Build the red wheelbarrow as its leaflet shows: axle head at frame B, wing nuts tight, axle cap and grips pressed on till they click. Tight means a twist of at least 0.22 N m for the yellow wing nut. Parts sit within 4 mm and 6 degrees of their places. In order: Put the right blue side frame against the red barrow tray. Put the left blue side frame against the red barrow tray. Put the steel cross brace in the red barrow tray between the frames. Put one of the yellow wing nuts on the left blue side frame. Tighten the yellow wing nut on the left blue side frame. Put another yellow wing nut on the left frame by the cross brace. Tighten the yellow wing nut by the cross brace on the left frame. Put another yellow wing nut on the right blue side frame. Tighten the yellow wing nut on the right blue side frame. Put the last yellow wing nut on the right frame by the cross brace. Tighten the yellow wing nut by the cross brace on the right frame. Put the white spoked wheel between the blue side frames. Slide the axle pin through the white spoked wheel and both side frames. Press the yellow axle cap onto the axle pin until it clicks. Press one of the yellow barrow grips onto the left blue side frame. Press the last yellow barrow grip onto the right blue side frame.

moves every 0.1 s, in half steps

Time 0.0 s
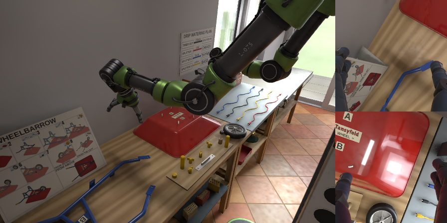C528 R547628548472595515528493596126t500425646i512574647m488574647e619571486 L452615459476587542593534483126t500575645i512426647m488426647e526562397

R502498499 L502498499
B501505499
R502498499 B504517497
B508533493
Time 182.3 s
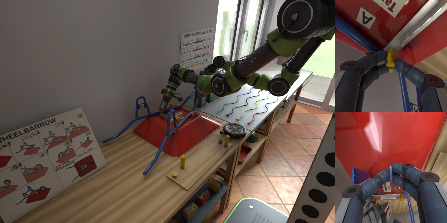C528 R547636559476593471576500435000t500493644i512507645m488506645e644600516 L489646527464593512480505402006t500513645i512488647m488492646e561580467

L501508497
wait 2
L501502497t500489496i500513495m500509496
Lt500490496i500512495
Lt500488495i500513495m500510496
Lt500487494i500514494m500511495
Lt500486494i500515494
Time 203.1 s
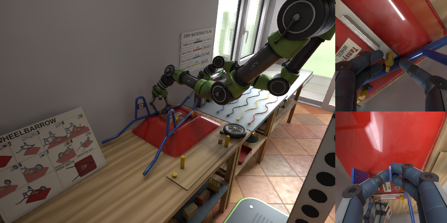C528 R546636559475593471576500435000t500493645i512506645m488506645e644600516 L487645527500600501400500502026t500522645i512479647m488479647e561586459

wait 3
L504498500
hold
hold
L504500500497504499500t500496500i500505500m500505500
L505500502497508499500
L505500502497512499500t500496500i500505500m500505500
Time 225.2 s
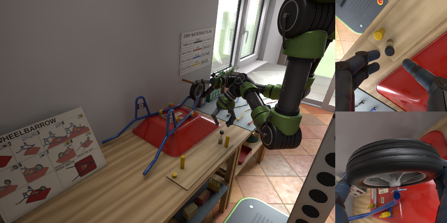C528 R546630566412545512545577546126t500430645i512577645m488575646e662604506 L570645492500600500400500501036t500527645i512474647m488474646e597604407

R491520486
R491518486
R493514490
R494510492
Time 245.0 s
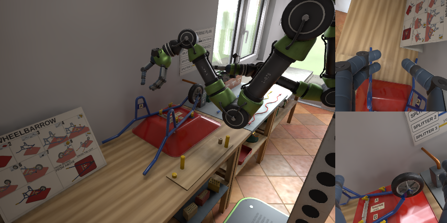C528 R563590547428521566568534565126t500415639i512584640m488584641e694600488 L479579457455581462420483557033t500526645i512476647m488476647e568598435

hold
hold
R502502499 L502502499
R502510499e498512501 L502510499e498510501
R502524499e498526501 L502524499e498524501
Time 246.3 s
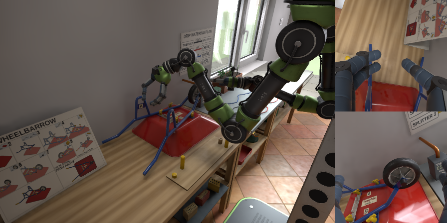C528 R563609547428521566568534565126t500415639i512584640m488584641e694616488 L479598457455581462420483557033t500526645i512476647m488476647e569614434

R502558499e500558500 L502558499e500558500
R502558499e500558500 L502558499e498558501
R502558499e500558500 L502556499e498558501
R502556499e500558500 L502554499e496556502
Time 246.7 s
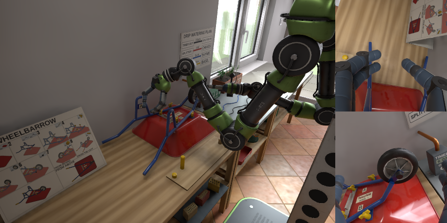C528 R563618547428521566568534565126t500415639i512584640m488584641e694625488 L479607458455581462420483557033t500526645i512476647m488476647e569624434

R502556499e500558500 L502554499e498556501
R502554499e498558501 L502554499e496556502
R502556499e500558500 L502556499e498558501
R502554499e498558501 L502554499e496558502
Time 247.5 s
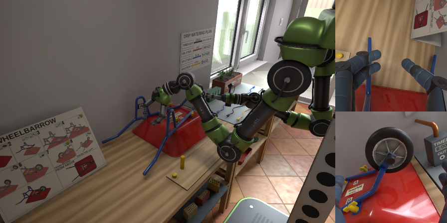C528 R563632547428521566568534565126t500415639i512584640m488584641e694642488 L479621458455581462420483557033t500526645i512476647m488476647e568640435

hold
hold
R493502503t500503502i500496503m500495503 L517518494500502496500
R484502508503500501500 L531536485499504489500
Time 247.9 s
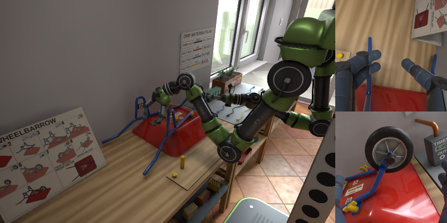C528 R563632547428521566568534565126t500416640i512583641m488582642e694643488 L480622457456581462420483557033t500526645i512476647m488476647e568640434

R479502512t500503502i500495503m500495503 L547556455495506485500
R481502511t500503502i500494503m500495503 L556564422488504484500
R488502508t500503502i500494503m500496502 L559566387480500485500
Rt500503503m500495503 L559564368471496485500
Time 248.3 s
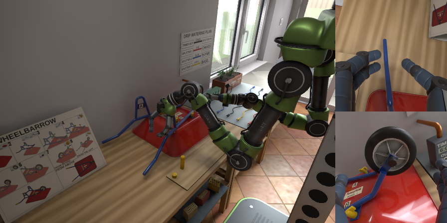C528 R560633549427520566568533565126t500419642i512577645m488577645e690644490 L488632445462582457420494560033t500526645i512476647m488476647e577644427

Rt500504502i500496502m500495502 L562572366464492484500
Rt500506503i500497501 L567582381463490482500
Rt500508502i500495501m500496501 L574600432472492478500
Rt500505501i500494500m500495500 L576612483485496474500
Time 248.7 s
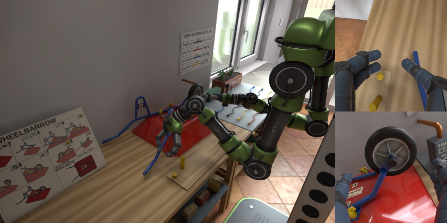C528 R559633549427520566568533565126t500427645i512571647m488572647e690644490 L498645429472577442418512556033t500526645i512476647m488476647e591646418

Rt500506500i500494500 L570610526497498475500
Rt500505500i500495500m500496500 L564598545505500478500
Rt500505500i500495500m500496500 L551574542507500483500
Rt500505500i500495500m500496500 L541554529506500488500
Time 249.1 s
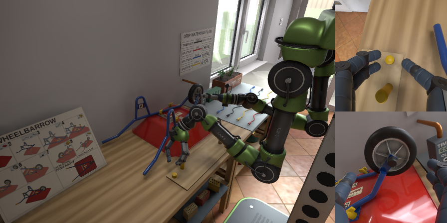C528 R559633549428520566568533565117t500432646i512565647m488567647e690644490 L507659434480579442420520556033t500526645i512476647m488476647e598647414

Rt500505500i500495500m500496500 L527532516503500492500
Rt500505500i500495500m500496500
Rt500505500i500495500m500496500
Rt500505500i500495500m500496500
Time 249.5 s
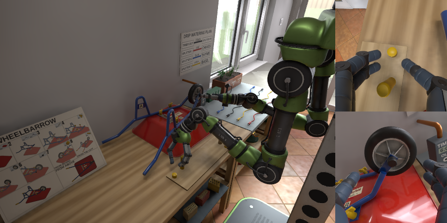C528 R559633549428520566568533565103t500439646i512558647m488561647e690644490 L510663436483581443420523556033t500526645i512476647m488476647e600646413

Rt500505500i500495500m500496500
Rt500505500i500495500m500496500
Rt500505500i500495500m500496500
Rt500505500i500495500m500496500
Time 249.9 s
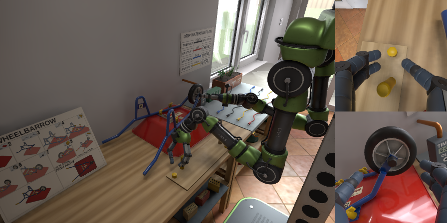C528 R559633549428520566568533565092t500445646i512553646m488556647e690644490 L510663436483581443420523556033t500526645i512476647m488476647e600646413

Rt500505500i500495500m500496500
Rt500505500i500495500m500496500
Rt500505500i500495500m500496500
Rt500505500i500495500m500496500
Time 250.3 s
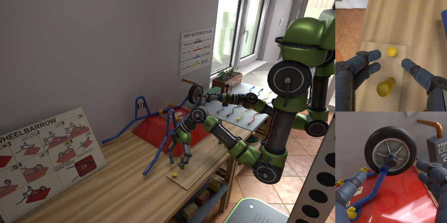C528 R559633549428520566568533565082t500451646i512547646m488552647e690644490 L510663436483581443420523556033t500526645i512476647m488476647e600646413

Rt500505500i500495500m500496500
Rt500505500i500495500m500496500
Rt500505500i500495500m500496500
Rt500505500i500495500m500495500
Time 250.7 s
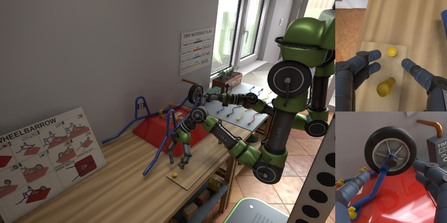C528 R559633549428520566568533565071t500456646i512542646m488547647e690644490 L510663436483581443420523556033t500526645i512476647m488476647e600646413

Rt500505500i500495500m500495500 L501500497
Rt500505500i500495500m500495500 L495510489
Rt500505500i500495500m500495500 L491524480
Rt500505500i500495500m500495500 L488538470503498501500
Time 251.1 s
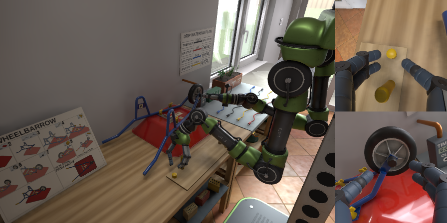C528 R559633549428520566568533565059t500462646i512536646m488542647e690644490 L509665434483581443420523556033t500526645i512476647m488476647e600646413

Rt500505500i500495500m500495500 L487544464
Rt500505500i500495500m500495500 L488544466
Rt500505500i500495500m500495500 L491538471
Rt500505500i500495500m500495500 L495526480
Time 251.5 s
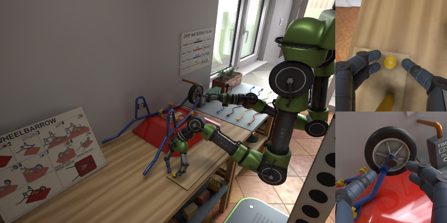C528 R559633549427520566568533565048t500468646i512531647m488536647e690644490 L507672430484581444420522556033t500526645i512476647m488476647e603646412

Rt500505500i500495500m500495500
Rt500505500i500495500m500495500
Rt500505500i500495500m500495500
Rt500505500i500495500m500495500
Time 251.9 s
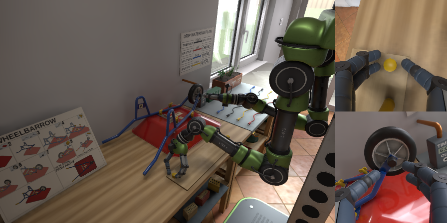C528 R560633549428520566568533565037t500474646i512525647m488531647e690644490 L507672429483581444420521556033t500525645i512476647m488476647e604646411

Rt500505500i500495500m500494500
Rt500505500i500495500m500494500
Rt500505500i500495500m500494500 Lt500496500i500505500m500505500
Rt500505500i500495500m500494500
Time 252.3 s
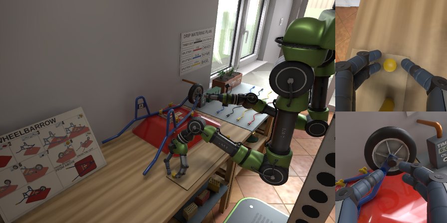C528 R559633549428520566568533565026t500479646i512520647m488525647e690644490 L507672429483581444420521556032t500525645i512476646m488476647e604646411

Rt500505500i500495500m500494500 Lm500505500
Rt500505500i500495500m500494500 Lt500496500i500505500m500505500
Rt500505500i500495500m500494500 Lt500496501i500505500m500505500
Rt500505500i500495500m500494500 Li500505500m500505500
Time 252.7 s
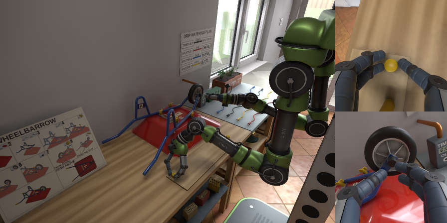C528 R559633549428520566568533565013t500485646i512514647m488517647e690644490 L507673429483581444420522556019t500519645i512483647m488483647e604646411

Rt500505500i500495500m500494500 Lt500496500i500505500m500505500
Rt500505500i500495500m500494500 Lt500500499i500505500m500501500
Rt500505500i500495500m500494500 Li500505500
Rt500505500i500495500m500494500 Lt500501500i500505500m500500499
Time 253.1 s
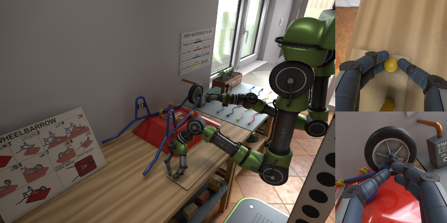C528 R559633549427520566568533565001t500491646i512508647m488511647e690644490 L507673429483581444420522556016t500519645i512489647m488483647e604646411

Rt500504500i500495500m500494500 Li500505500
Rt500501500i500499500m500497500 Lt500501501i500505500
Rt500508496i500494497m500493497 Li500505500
Rt500519490i500486493m500486493 Lt500498499i500501499m500503499
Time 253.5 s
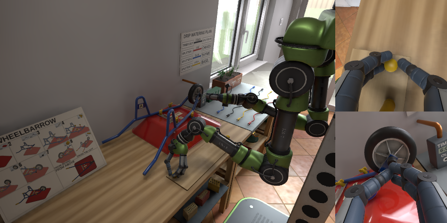C528 R559633549428520566568533565000t500496645i512505646m488505646e690644490 L507673429483581444420522556014t500519645i512494647m488483647e604646411

Rt500527482i500478488m500478488 Lt500495498i500502498m500505498
Rt500522486i500481490m500482490
Rt500515492i500487494m500488494 Lt500497499m500504499
Rt500506497i500494497m500495497 Lt500498500i500499501
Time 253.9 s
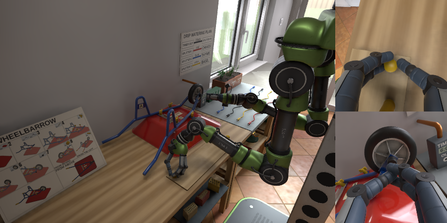C528 R559633549428520566568533565000t500501642i512502645m488502645e690644490 L507673429483581444420522556011t500517645i512495645m488484646e604646411

Rt500500499i500499500m500499500 Li500499501
Rt500496501i500502501m500503501
hold
Ri500502500
hold
R497500504 L500492500
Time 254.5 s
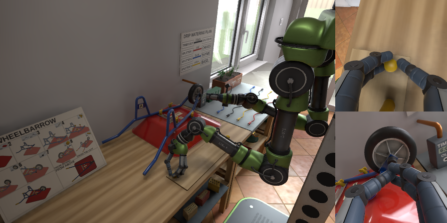C528 R559633549428520566568533565000t500498643i512504646m488505646e690644490 L507673429483581444420522556012t500518645i512494646m488484646e604646411

R490504511t500498500 L500474500
R484508521t500498501 L496454502500502500500
R477512526 L495438504
R475510527t500498501m500502501 L485424511502508504500
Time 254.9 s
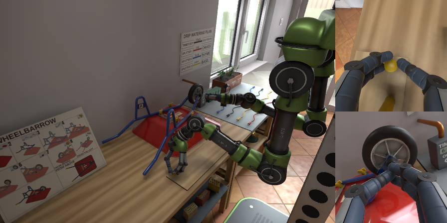C528 R557634551427520566568533565000t500497643i512504645m488505646e687644491 L506668429483581444420522556012t500518645i512494646m488484646e602646412

R475510527i500502501 L468410522505516511500
R480506523t500497501 L453394536509526518500
R487504515 L444382549509536524500
Rm500501500 L442374563509546529500
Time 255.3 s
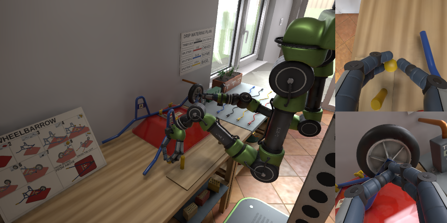C528 R554636555428520566568533565000t500497643i512504646m488506646e682645492 L500653434471581450426514565012t500518645i512494646m488484646e596647415

Rt500498500 L445372575509552533500
R500498500 L452372585507558534500
L463376595506562535500
L475382605503566534500
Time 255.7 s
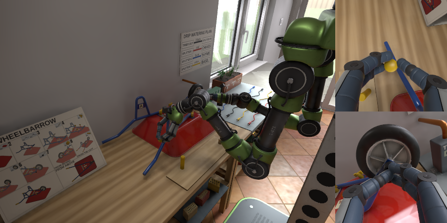C528 R553636556428520566568533565000t500495643i512504646m488506646e682645492 L491633447445576466447500585012t500518645i512494646m488484646e589646419

Rm500499500 L490390613500568533500t500497499i500501499
Rt500500501i500501501 L506402624499572529500t500496499
L521416632495574527500i500502499m500505499
Rt500501500 L535434638493578523500
